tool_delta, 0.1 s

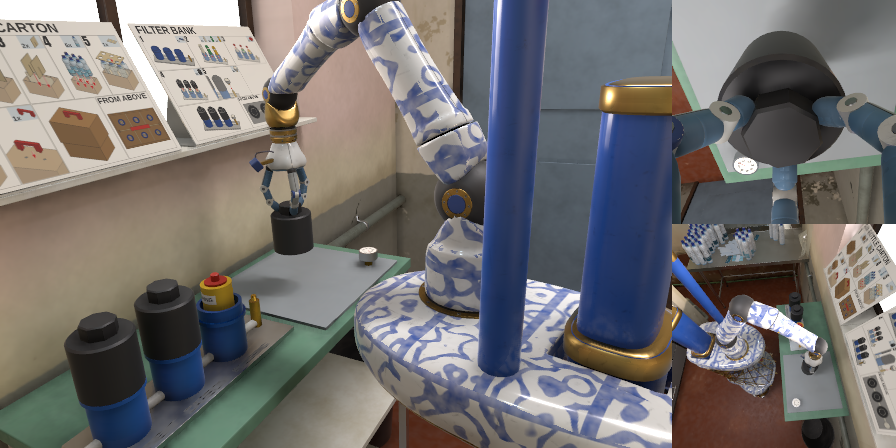R -124 323 1089, -1 100 2, -38 -2 93, 42, tips 0 -29 146, 24 15 146, -25 15 145. Base. Camera 541, -2 32 95, 100 5 0

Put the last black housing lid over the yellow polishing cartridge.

R543457476501500452485t500524489i473481484m526484485 B500500500
